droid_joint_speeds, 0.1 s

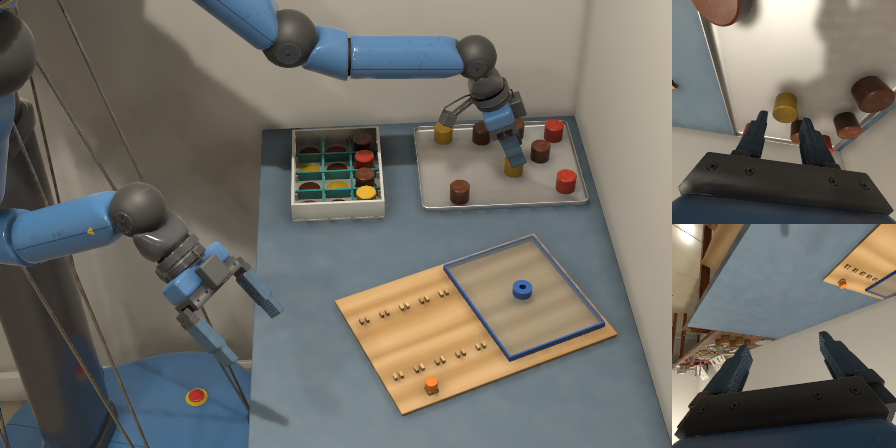R joints 5 -27 145 -12 -69 14, 405 -290 225, 72 -26 -64, 35 94 0, 94. L joints 15 36 51 1 -65 -1, 699 376 57, 36 8 -93, -25 97 -1, 45. Torso joints 728. Base. Camera 798 -1248 1358, -20 71 -68, 97 23 -4

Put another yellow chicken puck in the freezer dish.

[0.01, 0.00, 0.00, 0.01, 0.00, -0.01, 0.00, 0.00, 0.04, -0.20, 0.00, 0.17, 0.00, 0.55, 0.000, 0.000, 0.000, 0.00]
